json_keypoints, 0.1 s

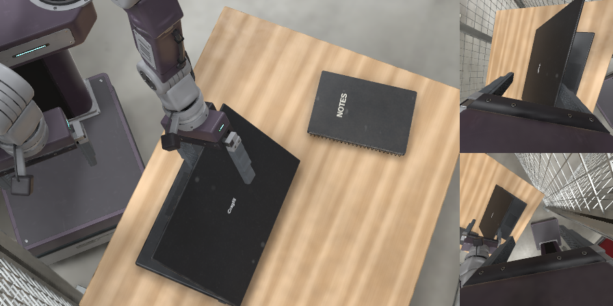R 401 68 408, 0 0 -100, 0 -100 0, 110. L 419 327 180, 44 17 -88, -64 -63 -44, 110. Camera 833 199 1423, -33 12 -94, 38 93 -2
{"right": {"points": [400.9, 67.7, 528.0, 400.6, 132.5, 407.9, 400.6, 2.5, 408.1]}, "left": {"points": [366.1, 306.7, 285.6, 377.2, 285.5, 151.2, 460.2, 367.9, 208.0]}}

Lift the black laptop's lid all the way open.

{"right": {"points": [401.0, 67.9, 527.8, 400.9, 132.8, 407.8, 400.9, 2.8, 407.9]}, "left": {"points": [393.4, 330.5, 320.3, 406.0, 313.3, 185.5, 487.7, 394.7, 245.5]}}
